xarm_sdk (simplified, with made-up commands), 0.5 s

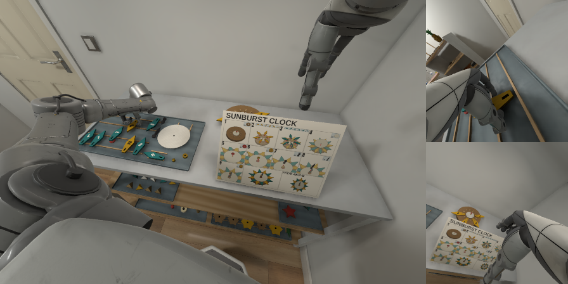R 449 2 1325, 0 0 -100, 100 0 0, 104, tips 9 -10 133, 25 112 135, 7 113 135, -11 113 131. L 519 735 863, -12 -3 -99, 32 -95 -1, 22, tips 15 -24 122, 17 -77 124, 7 -47 80, -11 -44 71. Base. Head 26 49. Camera 125 37 1478, 59 29 -76, 44 -90 0
right.set_servo_cartesian([449.1, 2.2, 1324.7, -179.9, 0.1, 90.0])
right.set_gripper_position(850)
right.move_thumb(8.8, -10.0, 133.1)
right.move_index(24.9, 112.3, 134.9)
right.move_middle(6.5, 112.7, 135.3)
right.move_ring(-11.4, 113.1, 131.3)
left.set_servo_cartesian([519.5, 734.5, 863.3, -179.5, 7.2, 18.6])
left.set_gripper_position(181)
left.move_thumb(15.2, -23.7, 122.4)
left.move_index(17.1, -77.0, 124.0)
left.move_middle(6.6, -46.9, 79.8)
left.move_ring(-11.0, -43.9, 71.1)
base.move(0.0, 0.0, 0.0)
head.move(26.0, 49.1)

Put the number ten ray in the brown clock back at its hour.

right.set_servo_cartesian([449.0, 2.1, 1324.7, -179.9, 0.1, 90.0])
right.move_thumb(8.8, -9.9, 133.1)
right.move_index(24.9, 112.2, 134.9)
right.move_ring(-11.4, 113.0, 131.4)
left.set_gripper_position(10)
left.move_thumb(15.8, -31.3, 121.6)
left.move_index(17.9, -67.6, 122.5)
left.move_middle(6.6, -46.9, 77.8)
left.move_ring(-11.0, -43.9, 69.1)
